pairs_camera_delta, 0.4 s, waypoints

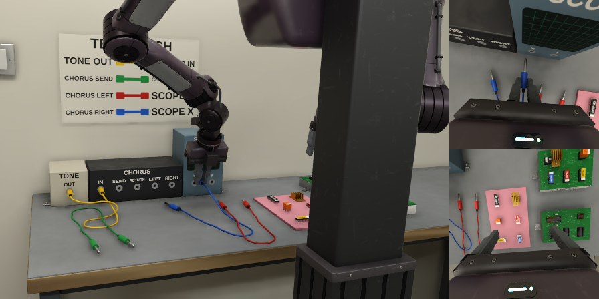R 290 0 1295, -13 90 42, 93 -4 36, 110. L -69 86 1336, -19 83 52, 90 -6 43, 12. Base. Camera 440, 4 -98 -21

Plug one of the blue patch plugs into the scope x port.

R: position x=+1 y=+0 z=+2 rotation rx=-0.1 ry=+0.0 rz=+0.0 | L: position x=+2 y=+22 z=+18 rotation rx=+0.0 ry=+4.2 rz=+0.8 grip=-12 | base forward=+0 left=+0 turn_left=+0.0
